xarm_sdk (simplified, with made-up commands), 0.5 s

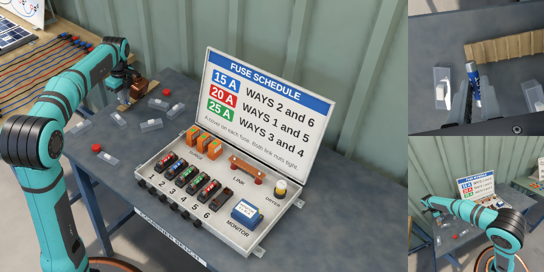R 682 115 60, 0 0 -100, 97 -23 0, 12. Camera -330 -598 1032, 67 26 -70, 35 -94 -1
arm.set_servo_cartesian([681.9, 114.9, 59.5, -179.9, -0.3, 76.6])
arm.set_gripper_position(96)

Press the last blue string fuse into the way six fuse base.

arm.set_servo_cartesian([611.3, -5.9, 70.7, -179.8, -0.1, 95.7])
arm.set_gripper_position(3)
